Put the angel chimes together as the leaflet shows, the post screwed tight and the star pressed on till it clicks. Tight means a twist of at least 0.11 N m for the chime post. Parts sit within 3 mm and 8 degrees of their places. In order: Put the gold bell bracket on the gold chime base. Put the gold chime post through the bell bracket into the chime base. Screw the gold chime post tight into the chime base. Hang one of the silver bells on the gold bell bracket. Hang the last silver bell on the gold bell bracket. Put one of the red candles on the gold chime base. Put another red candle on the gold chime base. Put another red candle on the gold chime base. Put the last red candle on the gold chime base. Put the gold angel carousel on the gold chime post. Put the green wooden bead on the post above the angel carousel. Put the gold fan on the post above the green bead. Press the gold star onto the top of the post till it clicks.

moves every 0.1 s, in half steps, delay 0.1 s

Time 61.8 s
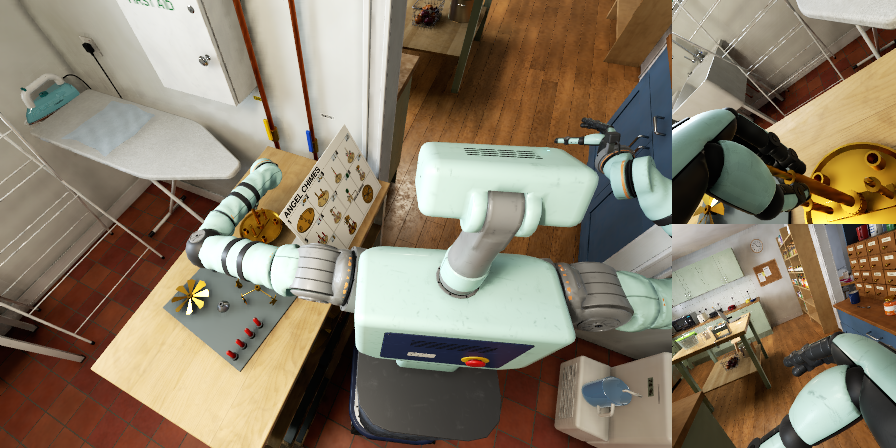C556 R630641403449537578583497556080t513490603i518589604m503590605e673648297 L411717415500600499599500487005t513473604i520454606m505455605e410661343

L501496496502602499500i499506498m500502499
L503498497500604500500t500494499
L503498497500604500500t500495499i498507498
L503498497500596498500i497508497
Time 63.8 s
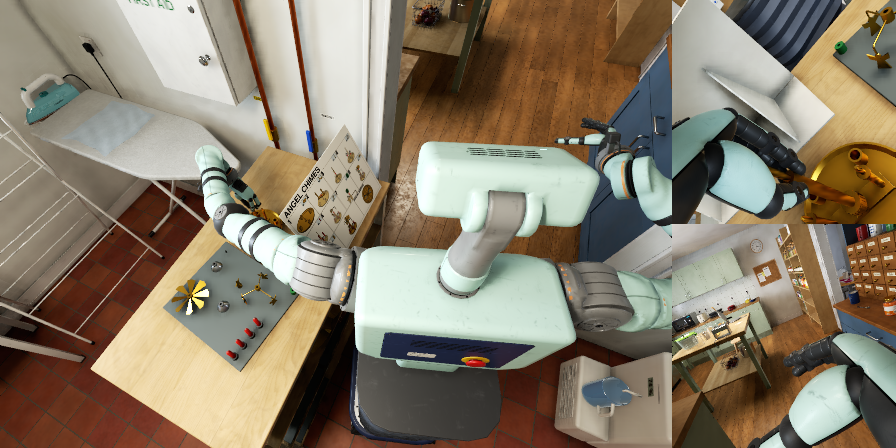C556 R630641403449537578583497556080t513490603i518589604m503590605e673647297 L412717414502600501414501551005t513472604i520455606m505454605e422662363

L499494498
hold
hold
L499496498500458502500t500496499i499505498m500502500
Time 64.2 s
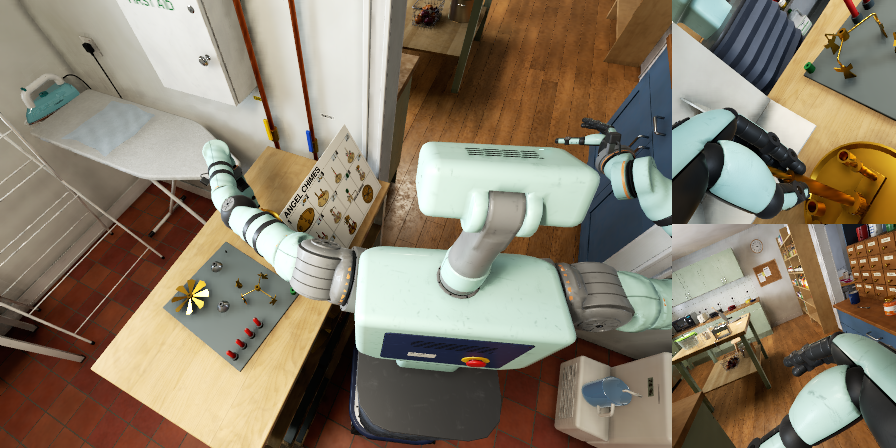C556 R630641403449537578583497556080t513490603i518589604m503590605e673648297 L412717414501600501424500566005t513472604i520455606m505454605e426661368

L499496498498414501500t500499500i500502500m500501500
L499496496500398500500t500501500i500499500m500499500e440504417
L499496496500396500500t501501500i499498500m500499499
L497496495500398500500t501502500i500498500m500498500
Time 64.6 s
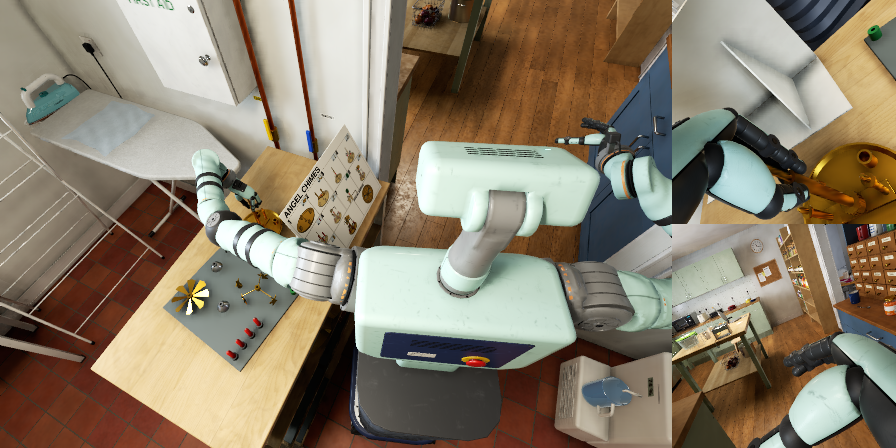C556 R630641403449537578583497556080t513490603i518589604m503590605e673648297 L412717415500600500401500512007t512473604i520454607m505453605e418662358

L499496498502396500500t501503500i500494501m500498500
L500496498502396499500t500504500i500493500m500497500
L499496498502398499500t500501500i500492499m500497499e466456413
L499498498502398500500t500499500i500493498
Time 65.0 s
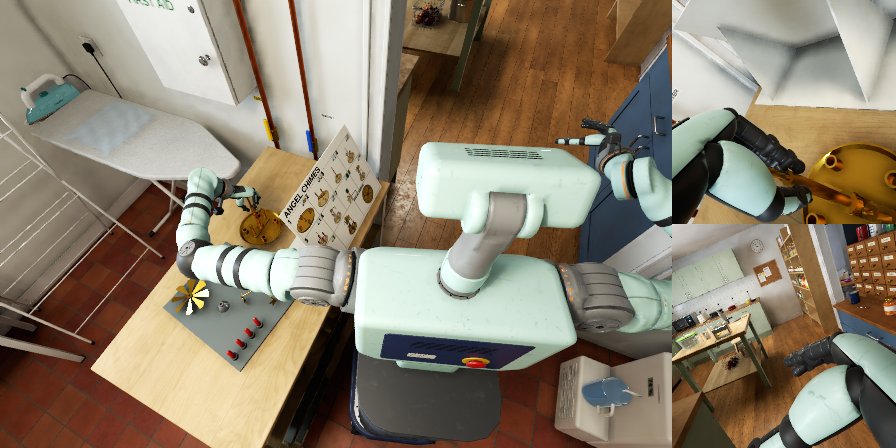C556 R630641403449537578583497556080t513490603i518589604m503590605e673647297 L411717414500600499420499439013t513476604i520451607m505449605e408659336

L500498498502400500500i500498499
L504496499502414499500m499500500e493404488
L506496499502430499500i500499500m500499500
L505498497502438499500i500498500
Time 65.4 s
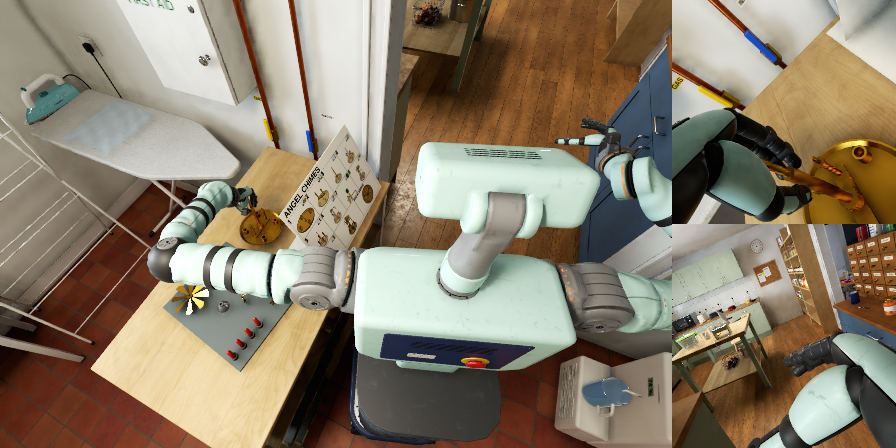C556 R630641403449537578583497556080t513490603i518589604m503590605e673647297 L411717414499600499477499403014t513475604i520448606m505448605e404642327

L505496497500436498500t500501500m501498501
L503496497500432498500e497522489
L498494500502426500500
L496494499502414500500
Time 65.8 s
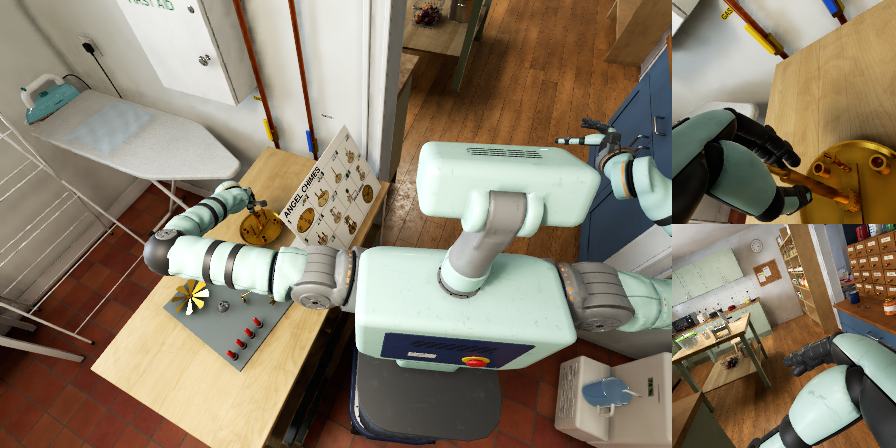C556 R631641403449537578583497556080t513490603i518589604m503590605e673647297 L412717414501600499526498404017t513475604i520446606m506446605e404637328

L500496500501404502500
L502496500501400502500
L502496500500400502500
L502498500498398501500
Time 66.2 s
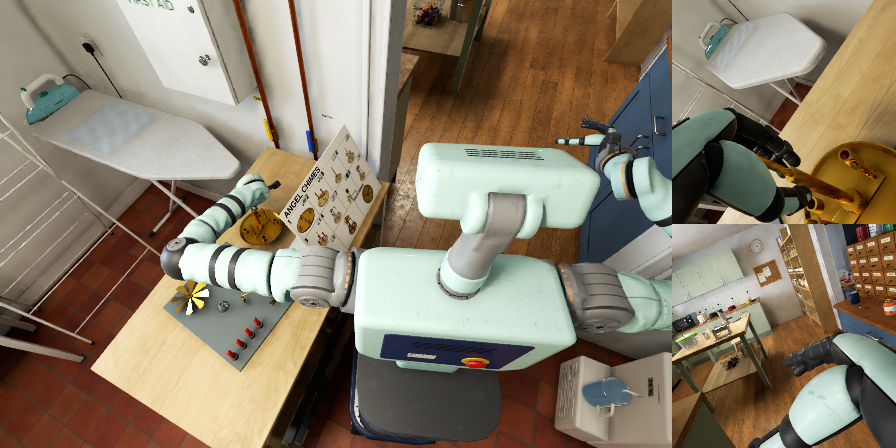C556 R630641403449537578583497556080t513490603i518589604m503590605e673647297 L411717414501600501583500445017t513476604i520446606m506446605e405650332

L502498499498404501500
L502496499500438502500
hold
L501498496498496500500
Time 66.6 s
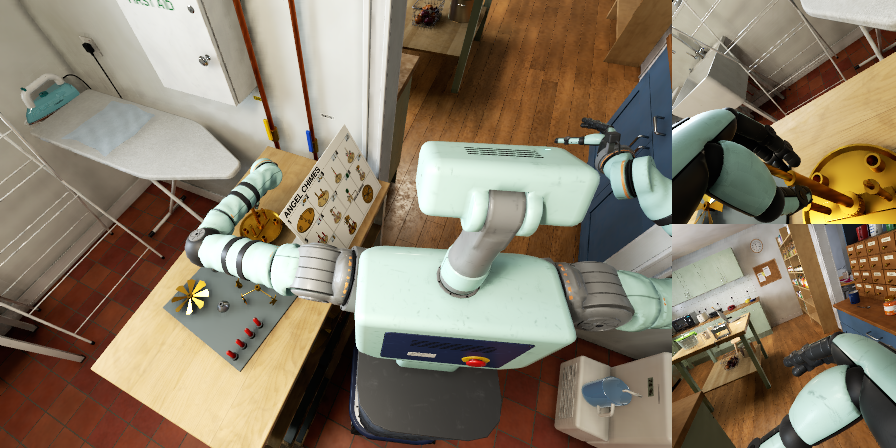C556 R631641403449537578583497556080t513490603i518589604m503590605e673647297 L411717415500600501600500498017t513476604i520446606m506446605e410660344

hold
Lt500499501i500503500m500503500
Lt500496501i500506500m500506500
Lt500495500
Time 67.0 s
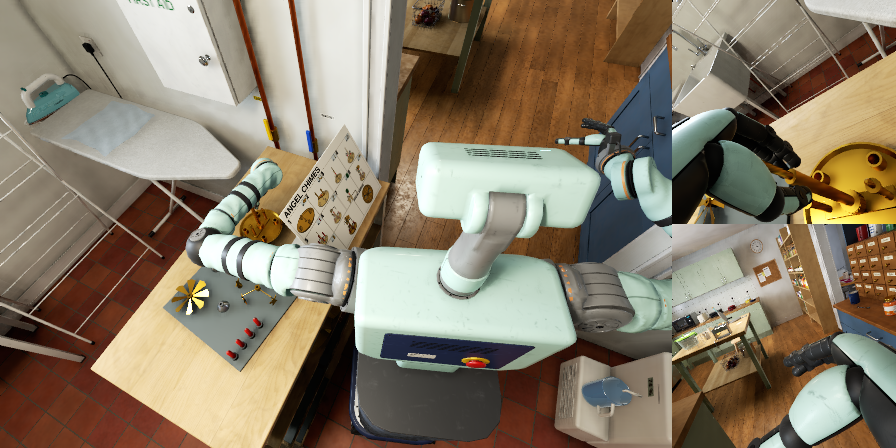C556 R630641403449537578583497556080t513490603i518589604m503590605e673647297 L411717414500600500600500498016t513475605i520447606m506447606e411660344

Lt499494500i500506500m500506500
Lt499494500i500506500m500506500
Lt500499500i500506500m500504500
Lt500496499i500502499m499502499
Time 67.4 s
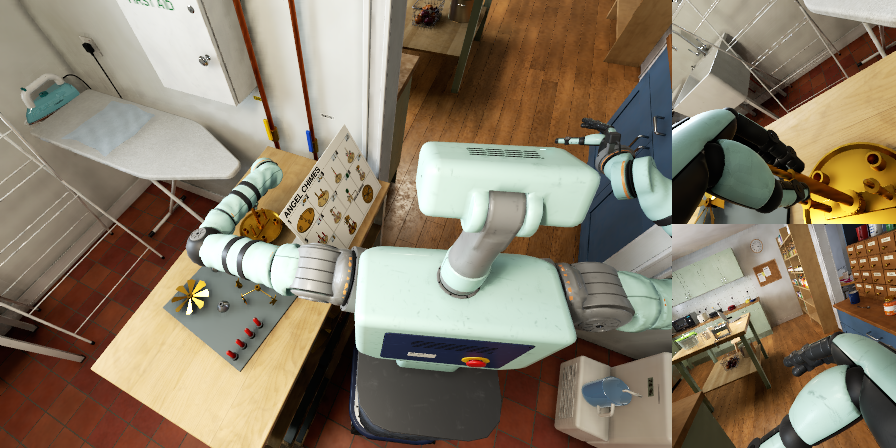C556 R631641403449537578583497556080t513490603i518589604m503590605e673647297 L411717415500600500600500498006t513472606i520453606m506453606e411660344

Lt501491497i499503498m499503497
L501498496500504500500
L501498496500538500500t500493498
L499498496500578500500m500502499
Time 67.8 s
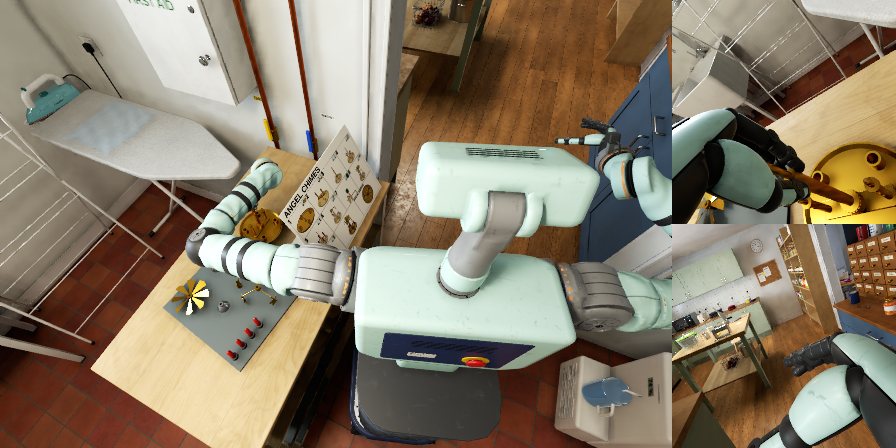C556 R631641403449537578583497556080t513490603i518589604m503590605e673647297 L412717415500600500600500493005t513470605i520453606m505453605e411660344

L499496496500598500500t500494498
L499496496500604500500t500493497i499505498
L499498498500604498500t499492497m500503499e481424450
L500498498500602498500i499506498
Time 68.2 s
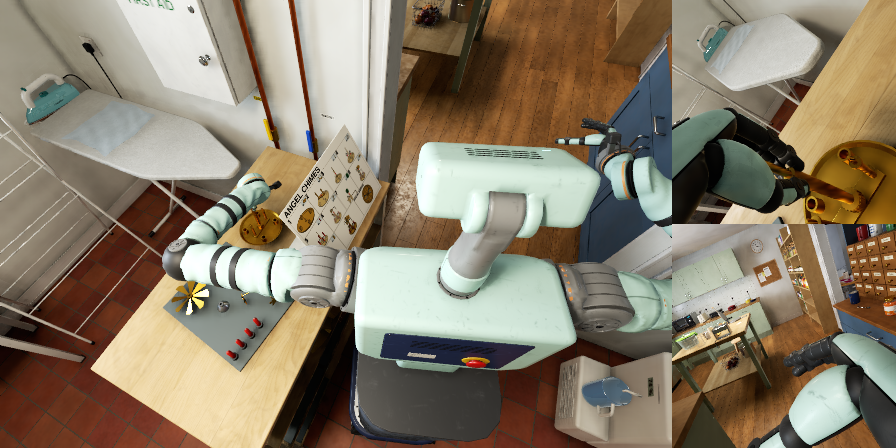C556 R630641403449537578583497556080t513490603i518589604m503590605e673647297 L411717414500600499570499428004t514469604i520452606m505453605e405651332

L501496496500590498500t498493498
L503498497500578498500
L503498497500570498500
L500496498502566500500
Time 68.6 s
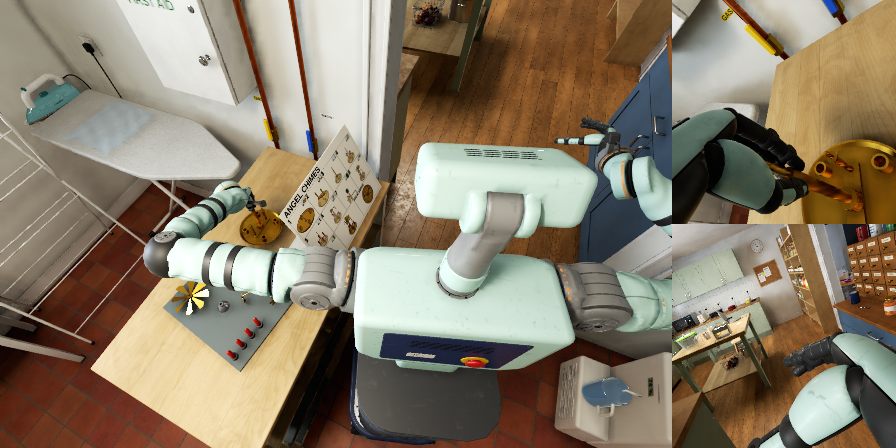C556 R630641403449537578583497556080t513490603i518589604m503590605e673648297 L411717414500600499512499401004t513469604i521452606m505453605e404638328

Re500502500 L500498498502562500500e496534491
L502496499500562498500
L500496498500572498500
L500496498502590500500
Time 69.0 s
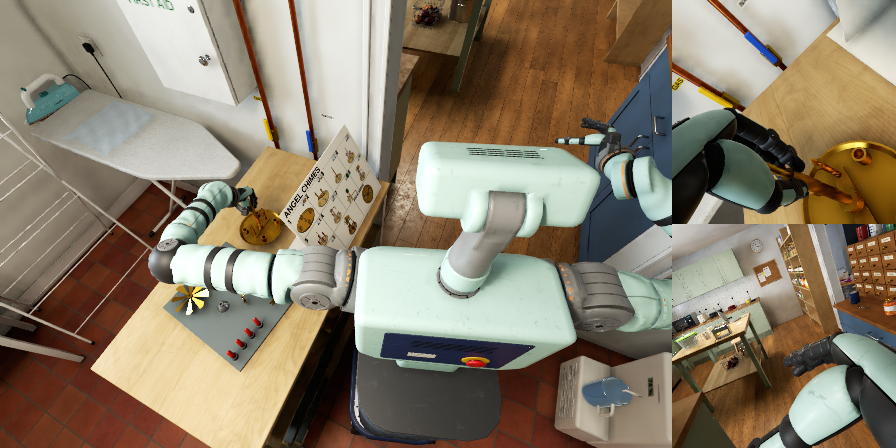C556 R630641403449537578583497556080t513490603i518589604m503590605e673648297 L411717414500600499464499407004t513469604i521453606m505453605e404643327

L500496498502600500500
L502496499500602500500
L503496497500602502500
L503496497500602502500
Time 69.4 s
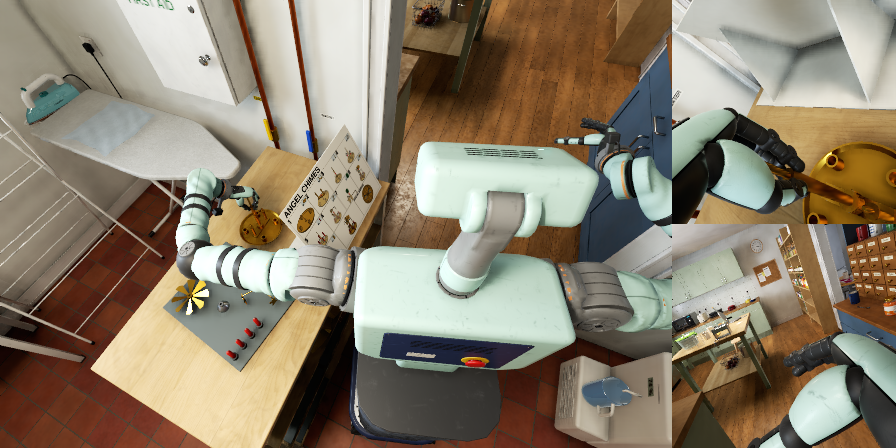C556 R630641403449537578583497556080t513490603i518589604m503590605e673648297 L411717415501600501410501456004t513470604i521453606m505453605e408660336

L501496496500602502500
L501496496499602504500
L500496498499602504500
L499496498499602504500
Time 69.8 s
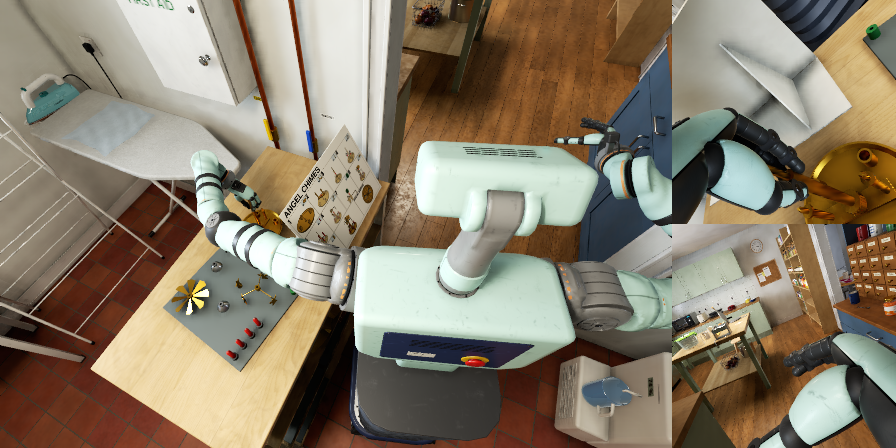C556 R630641403449537578583497556080t513490603i518589604m503590605e673648297 L412717415502600501405501532004t512470605i520454605m505454605e418663357

L499494498499576506500
L499494496497534505500
hold
hold
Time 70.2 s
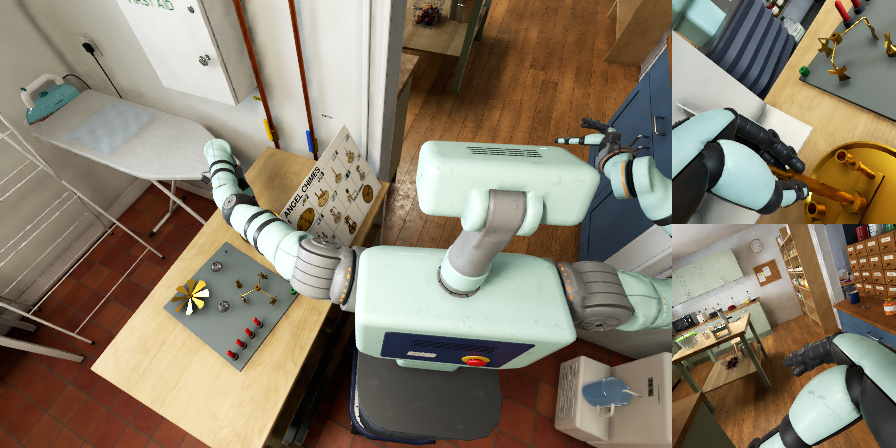C556 R631641403449537578583497556080t513490603i518589604m503590605e673648297 L412717415501600500428501570004t513470605i520453605m505454605e427661369

L499496496500492502500t500492498m500502499
L499496496500456502500t500496499i499502499m500501499
L499496496500416500500t500501500i500499500m500501500
L499496496500400500500m500499500e442504418
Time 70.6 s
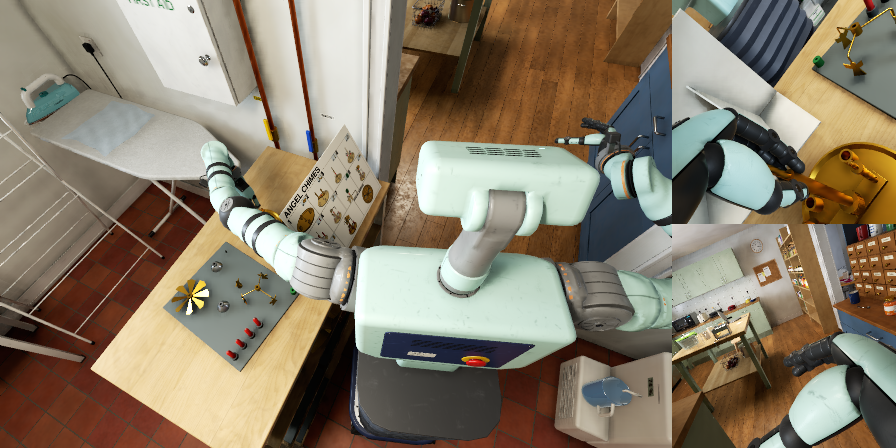C556 R631641403449537578583497556080t513490603i518589604m503590605e673648297 L412717415500600500414500551005t512471605i520454605m505453605e425661367

L499496496500396500500t501502500i500498500m500499500
L499496496502396500500t501502500i500497500m500498500
L499496498502394499500t501503500i500496500m500497500
L500496498502394499500t500503500i500494500m500494499
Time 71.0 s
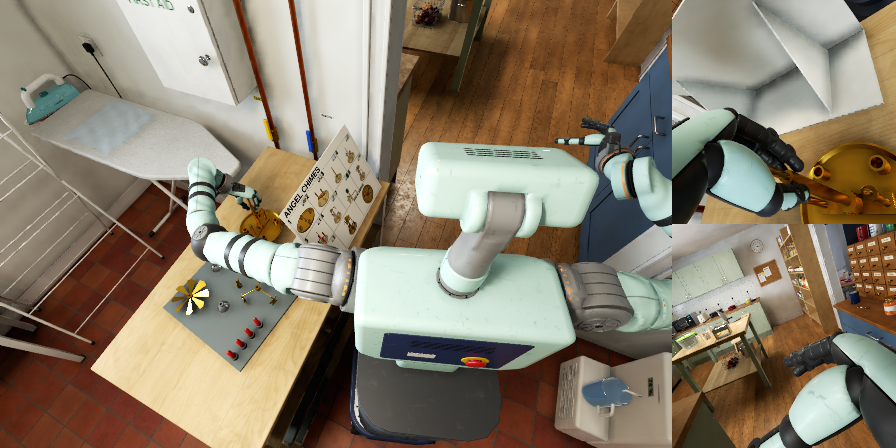C556 R630641403449537578583497556080t513490603i518589604m503590605e673648297 L411717414499600499403499476010t512473605i520451605m505450606e412661348

L500496498502396499500m500494499e465448409
L500496498502396499500m500496499
L500496498502398500500m500499500
L504496499502414500500m500501500
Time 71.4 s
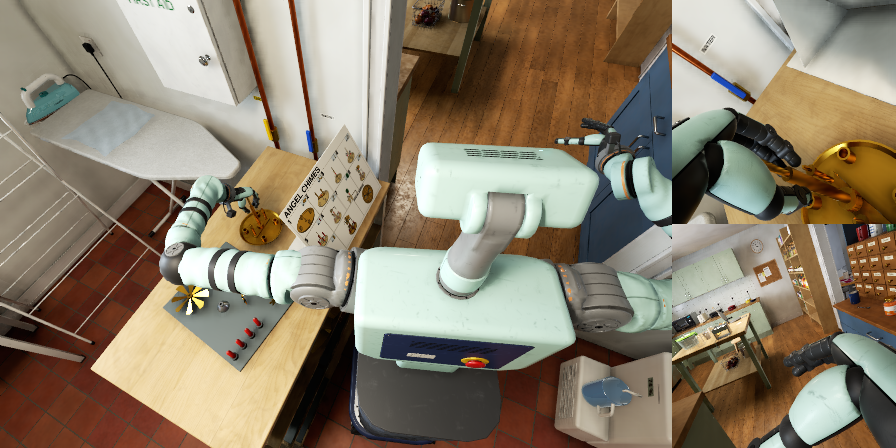C556 R630641403449537578583497556080t513490603i518589604m503590605e673648297 L411717414499600499449498414018t512476605i520446605m505445605e405651329

L504496499502432499500
L502496499502440499500
L503498497500440500500
L502496499500436500500e498512493
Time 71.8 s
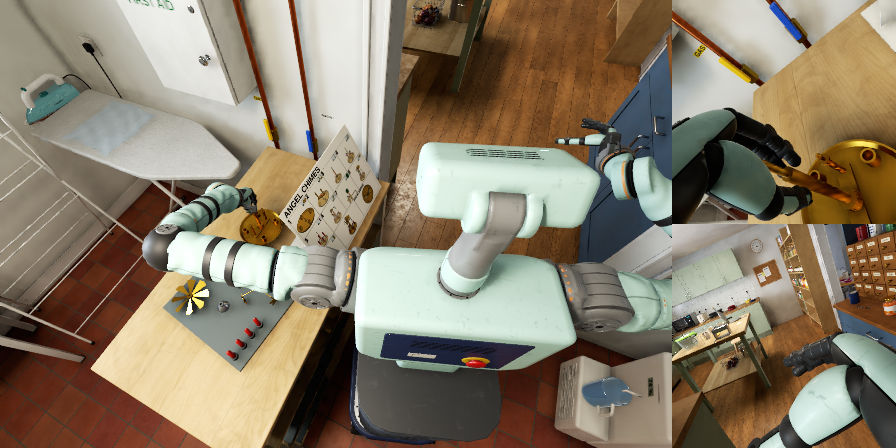C556 R631641403449537578583497556080t513490603i518589604m503590605e673648298 L412717414500600499499499400017t512476605i520446605m505446605e405635330

L498494500502432500500
L496494499504422501500
L500496500502408500500
L500496502500398502500
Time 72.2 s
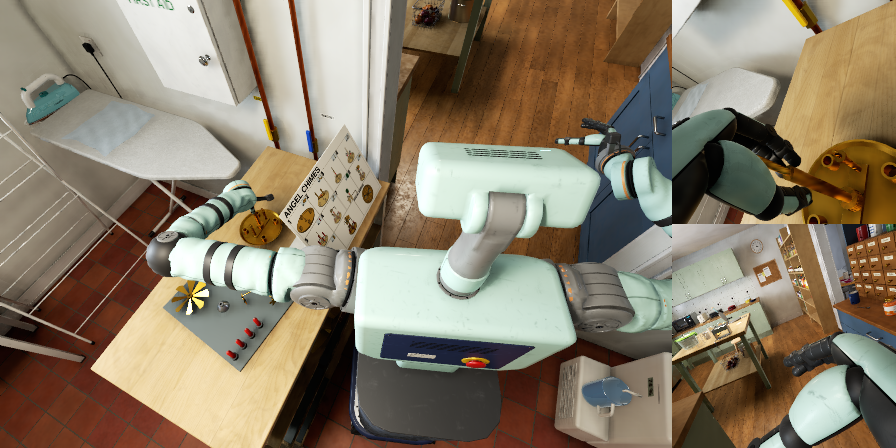C556 R630641403449537578583497556080t513490603i518589604m503590605e673648297 L411717414501600500552499414017t512476605i520446605m505446605e404639329

L500496502500396502500
L502496500500396502500
L502498499498396501500
L502498499498422501500
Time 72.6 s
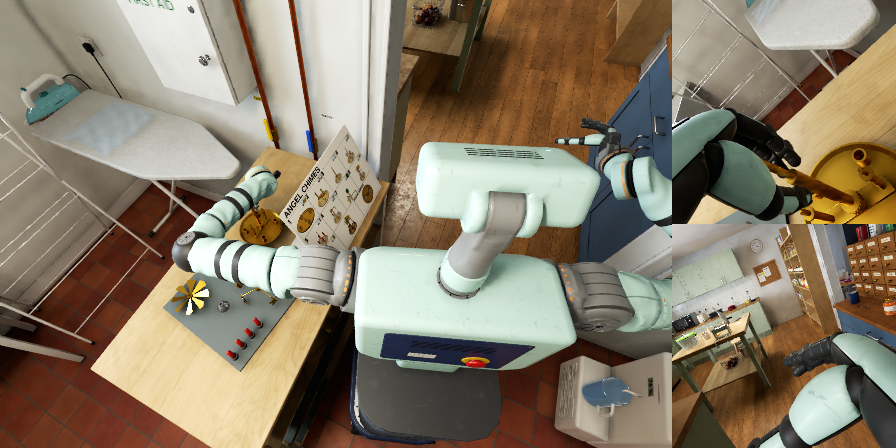C556 R630641403449537578583497556080t513490603i518589604m503590605e673648297 L411717414501600501597499476017t512476605i520446605m505446605e407654338

L502496499498464501500
hold
hold
hold
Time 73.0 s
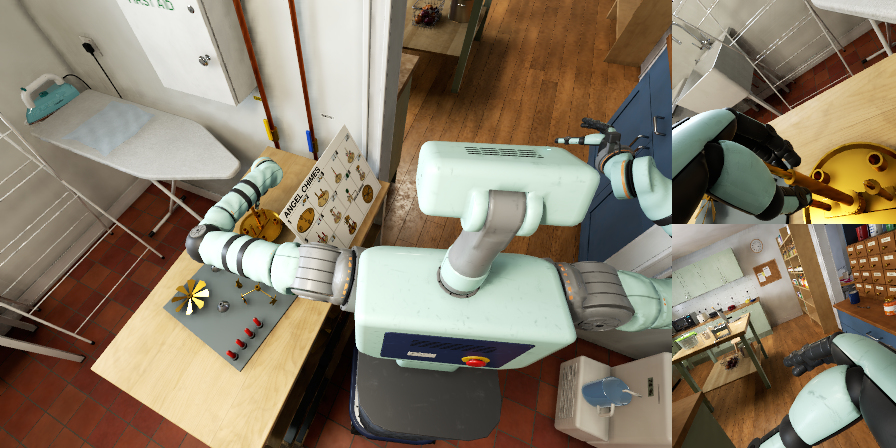C556 R631641403449537578583497556080t513490603i518589604m503590605e673648297 L412717414500600500600500502017t512476605i520446605m505446605e411659345

hold
Lt500496499i500503500m500502500
Lt500494499i500505500m500504500
Lt500494500
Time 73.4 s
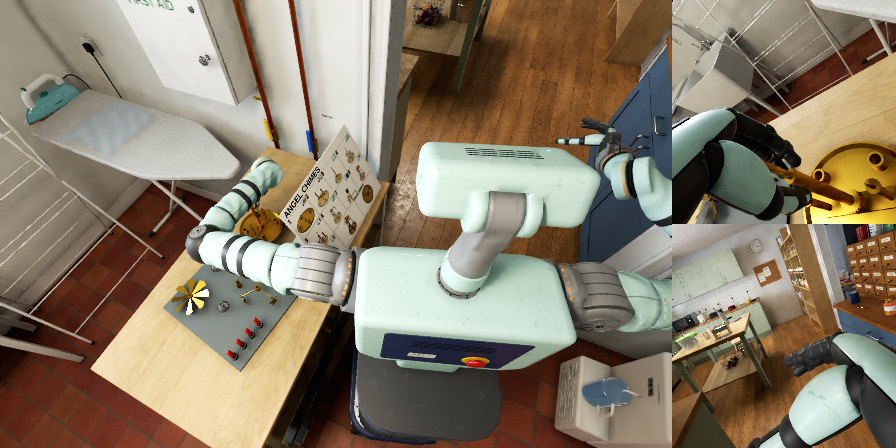C556 R631641403449537578583497556080t513490603i518589604m503590605e673648297 L412717414500600500600500502015t512474604i520447605m505447605e411659345

Li500505500m500504500
Lt500502500i500505500m500504500
Li500505500m500504500
Li499500500m500504501
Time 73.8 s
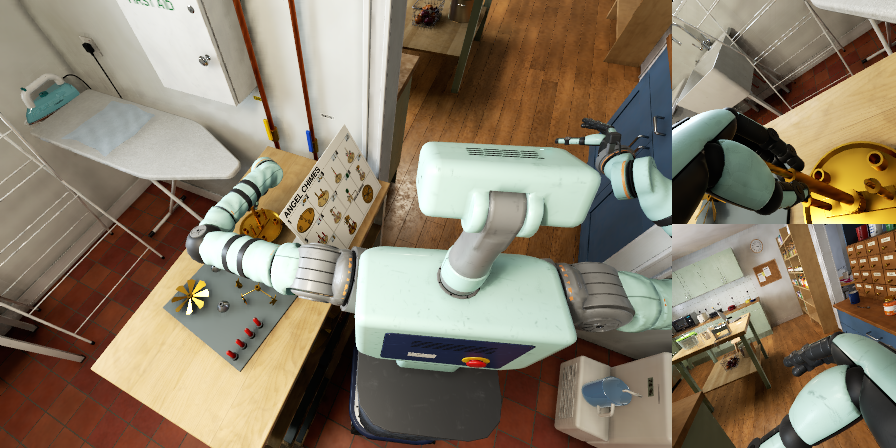C556 R631641403449537578583497556080t513490603i518589604m503590605e673648297 L412717414500600500600500502008t512472605i521452606m505451605e411659345

Lm500504500
Lm500505500
Lt501497499i500504499m500501499
Lt501493498i499507498m500502498
Lt501495499i500505499m500501498
L500496498500506500500i499504499
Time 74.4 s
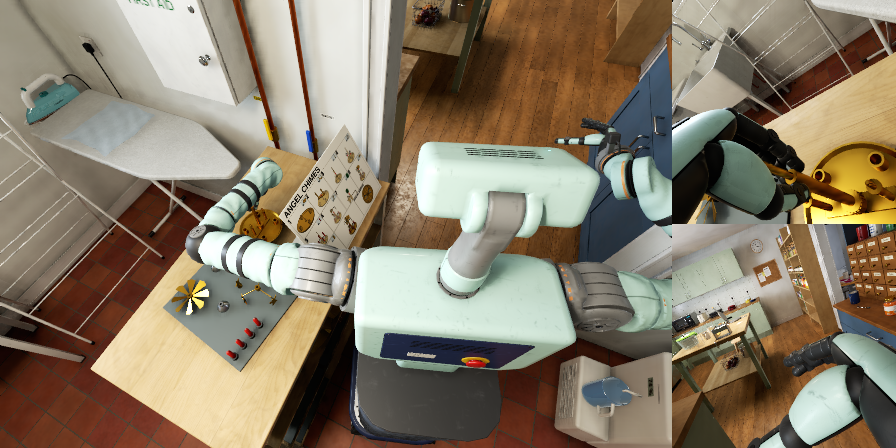C556 R630641403449537578583497556080t513490603i518589604m503590605e673648297 L411717414500600500600500502006t513472604i520453606m505454605e411659345

L500496498500542500500
L500498498502580500500
L501498496502598500500t500496499
L501498496500604500500t500495499i499504499
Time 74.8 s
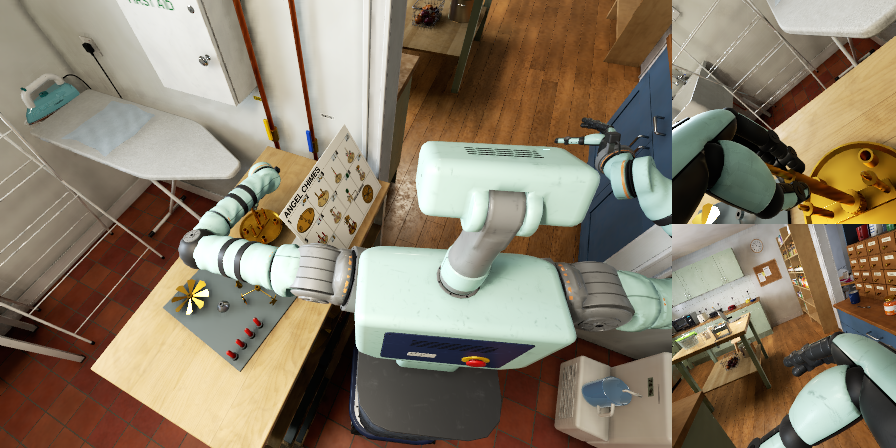C556 R631641403449537578583497556080t513490603i518589604m503590605e673648297 L411717415500600500596500471005t513472604i520453606m506455604e408656339

L501498496500604498500t499494499i499506498
L503498497500602498500m500502500
L503498497500590498500
L505498497500580498500i498507497
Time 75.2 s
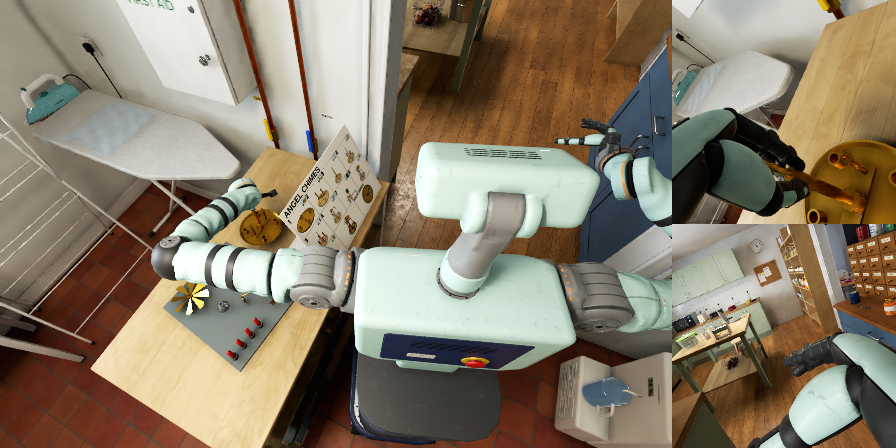C556 R630641403449537578583497556080t513490603i518589604m503590605e673648297 L411717414500600499548500412004t513470604i521452606m505454605e404642329

L503498497500574498500e505462514
L501498496500564500500m500502499
Re500498500 L500498498500558500500e497526495
L503498497500558498500e493566480
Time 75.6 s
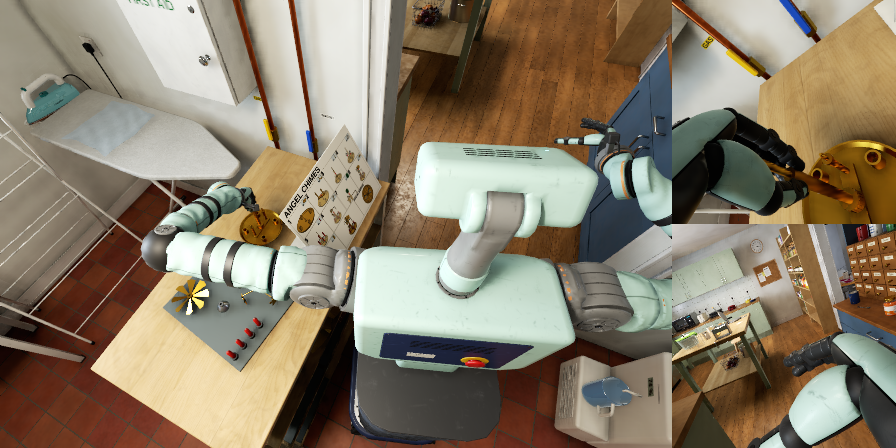C556 R630641403449537578583497556080t513490603i518589604m503590605e673648297 L411717415499600500494500400004t513470604i521452606m505454605e405634329

L501496496500572498500
L501496496500590498500
L503496497500600498500
L503496497500602500500
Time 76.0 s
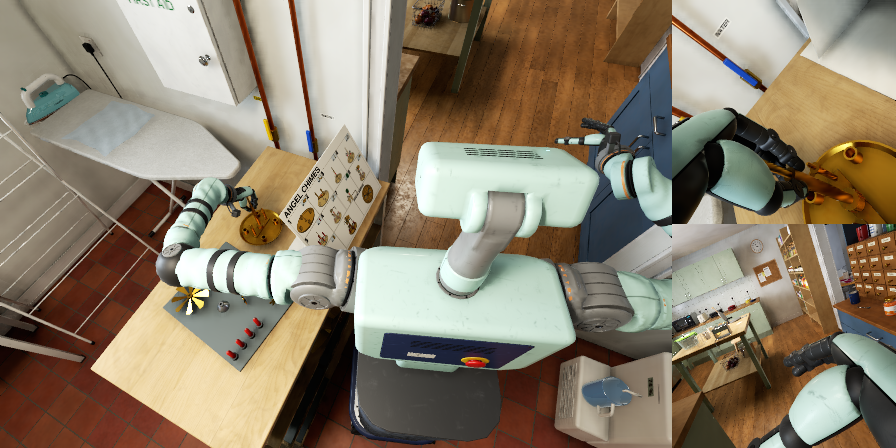C556 R630641403449537578583497556080t513490603i518589604m503590605e673648297 L411717415500600500443500418004t513470604i521452606m505454605e405652329

L503496495500602502500
L501496494500602502500t501495498i498508498m500504499
L501496494500602502500
L499496494500604502500
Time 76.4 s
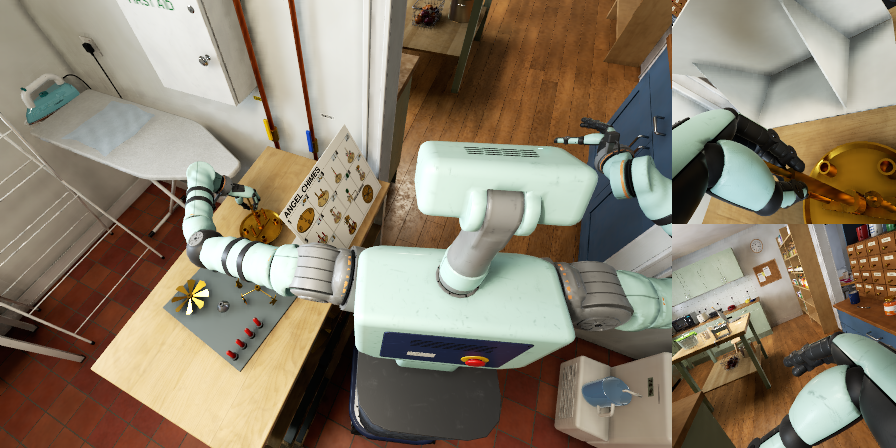C556 R630641403449537578583497556080t513490603i518589604m503590605e673647297 L411717415501600500402501482004t512471604i520453606m505454605e412662346

L499496494499602504500
L497496495499600504500
L497496495499572504500i499506498m500501500
L497496495499530504500t500492498m500501499
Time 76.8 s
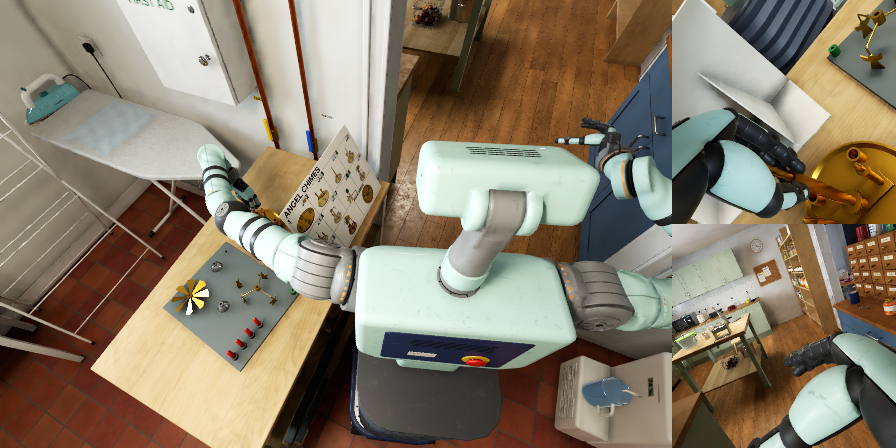C556 R631641403449537578583497556080t513490603i518589604m503590605e673647297 L412717415502600501417501556004t513472604i520454606m505455605e424661366

Lt500493499
Lt500493498
hold
L497496495498468501500t501497499i499503499m500501500
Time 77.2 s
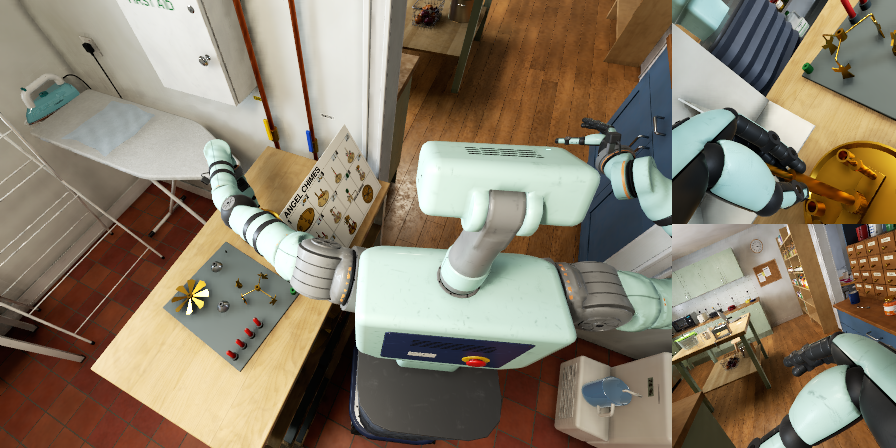C556 R631641403449537578583497556080t513490603i518589604m503590605e673648297 L412717415501600501426500567004t512471604i521454606m505455605e426661368

L497496495498426500500t500501500i500499500m500501500e463498456
L497498495500402500500t501501500m500499500
L498498493500394500500t501502500i500498500m500498500
L497496495502394500500t501502500i500497500m500498499
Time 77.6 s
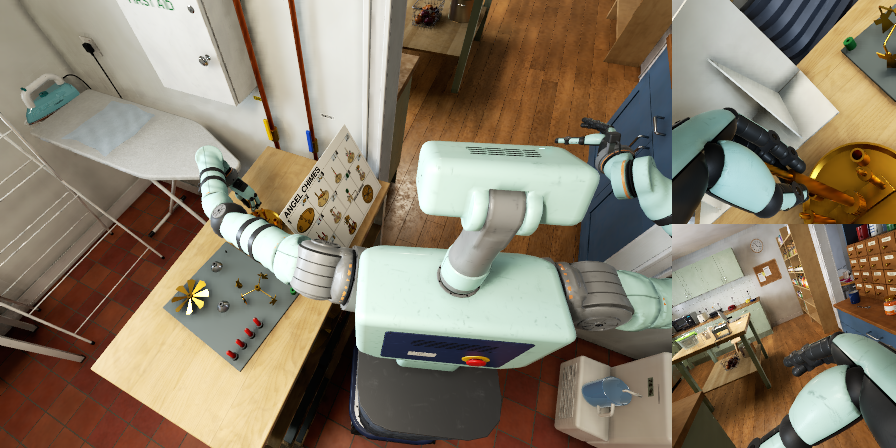C556 R631641403449537578583497556080t513490603i518589604m503590605e673648297 L412717415500600499404500528007t512473604i521453606m506454606e419661360

L499496498502394500500t501504500i500496500m500497500
L500496498502394499500i500493500m500493499
L501496496502394499500t500501500m500493499
L501496496502394499500i499496499m500495499
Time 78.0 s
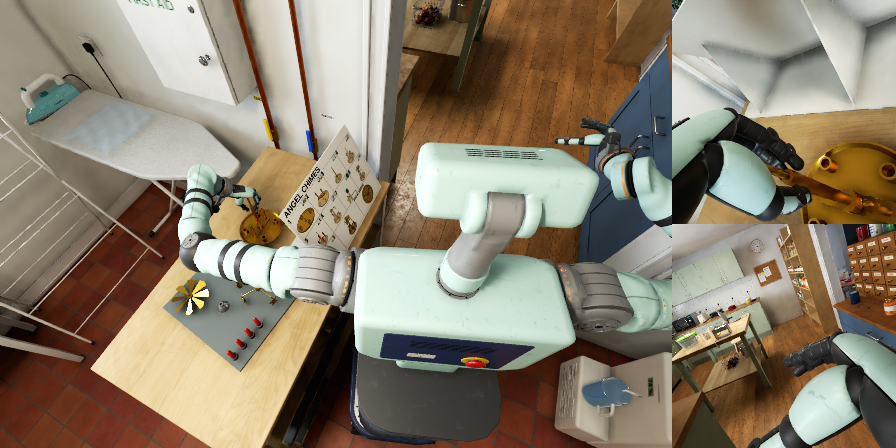C556 R630641403449537578583497556080t513490603i518589604m503590605e673648297 L411717414499600499413499451014t513476604i521449606m506449606e408658338

L500496498502396499500i499499499m500499500e483406459
L502496499502408499500
L504496499502428499500
L504496499502440499500m500501500
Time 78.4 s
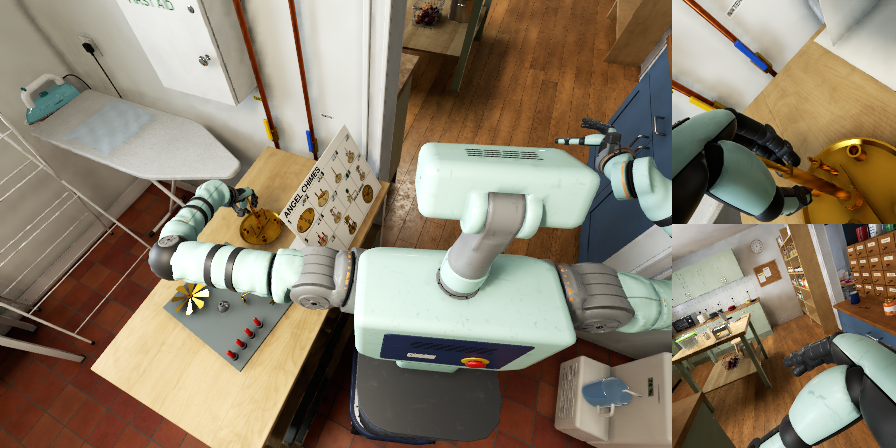C556 R630641403449537578583497556080t513490603i518589604m503590605e673647297 L411717414499600499470498405018t513476604i520446605m506445605e404640329

L505496497500442498500
L505496497500434498500e498512493
L500496500502426500500
L496494499503418503500
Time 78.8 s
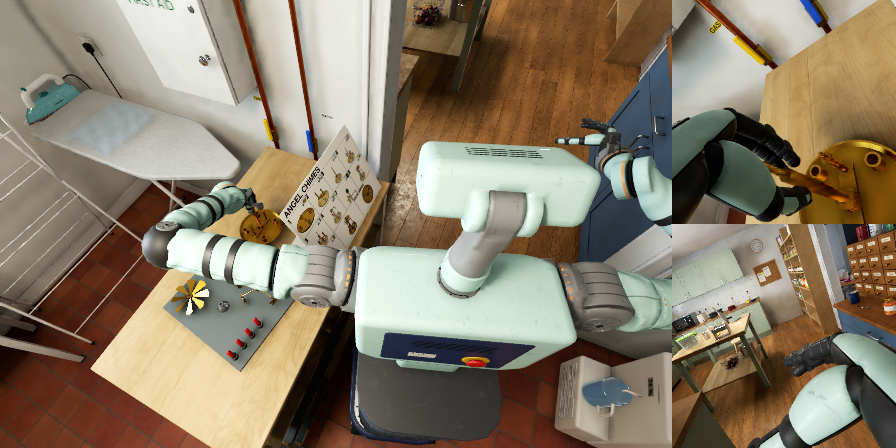C556 R631641403449537578583497556080t513490603i518589604m503590605e673647297 L412717414501600498516498401017t513476604i520446605m506446605e405634330

L498494500501406502500
L500496500500398500500
L502496500500396502500
L502498500500396502500
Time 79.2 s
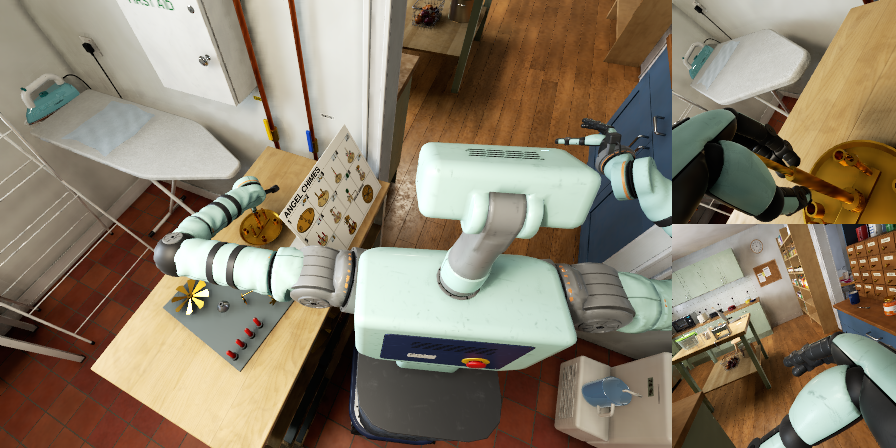C556 R630641403449537578583497556080t513490603i518589604m503590605e673647297 L411717414501600500575499434017t512476604i520446605m506446605e405646333

L502498500500398502500
L502496499498418501500
L503496497498458501500
L503498497
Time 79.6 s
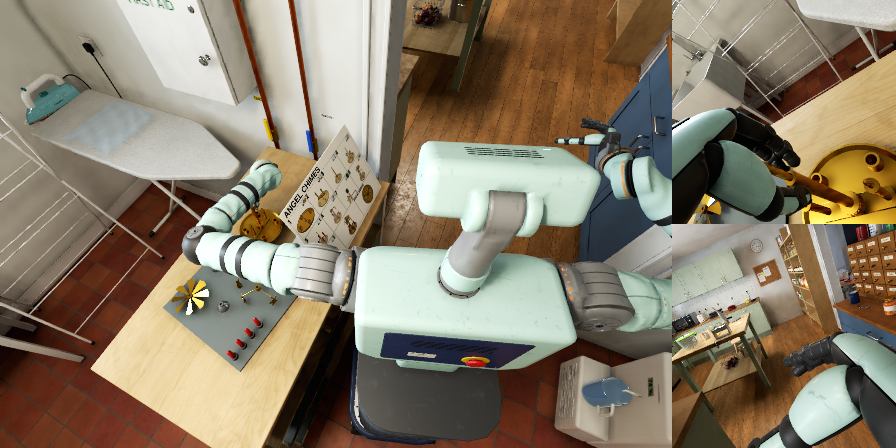C556 R631641403449537578583497556080t513490603i518589604m503590605e673647297 L411717415500600501600500501017t512475604i520446605m506446605e410658345

hold
hold
hold
Lt500498500i500501500m500502500
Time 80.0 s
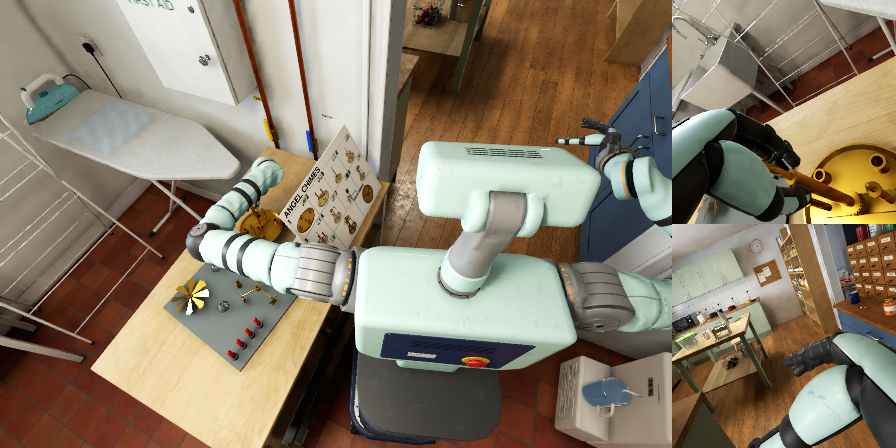C556 R631641403449537578583497556080t513490603i518589604m503590605e673647297 L411717414500600500600500506017t512475604i520446605m506446605e411659346

Lt500495500i500504500m500504500
Lm500504500
Lt500495500i500504500m500504500
Lt500499500i500504500m500504500
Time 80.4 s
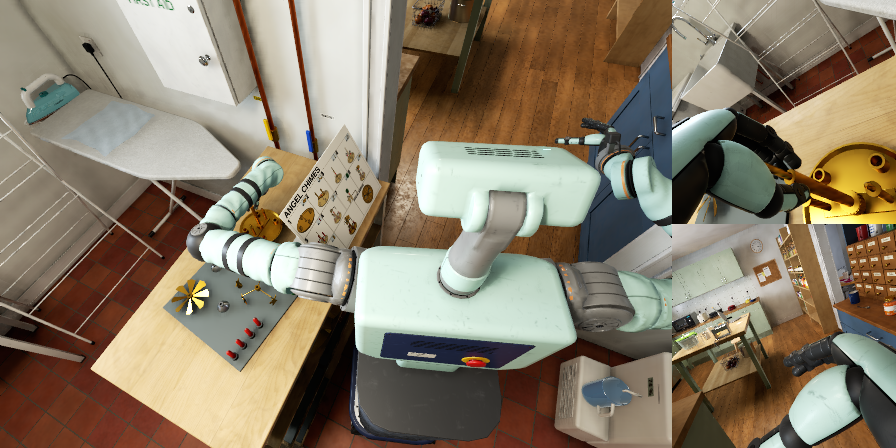C556 R631641403449537578583497556080t513490603i518589604m503590605e673647297 L412717415500600500600500505011t513472604i520448605m506449605e411659346

Lt500501500i500504500m500504500
Li500504500m500505500
Li500499500m500505500
Lt500495499i500501499m500501499
